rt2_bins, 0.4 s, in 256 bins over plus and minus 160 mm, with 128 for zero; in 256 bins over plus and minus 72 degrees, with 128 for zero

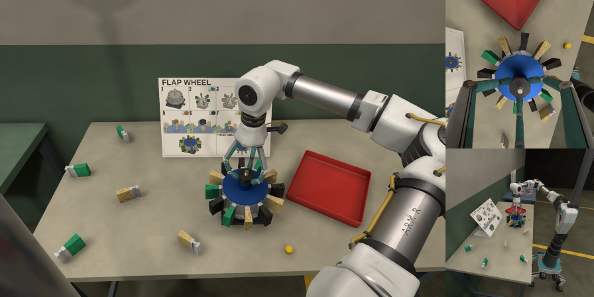R 503 -187 153, 0 1 -100, -91 42 1, 41, tips 0 -27 198, 24 14 199, -24 14 199. Base. Camera -1 -86 752, 72 -4 -69, -5 -100 1

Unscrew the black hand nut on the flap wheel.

0 128 128 128 128 127 214 217 128 128 128 128 128 128 128 128 128 128 128 128
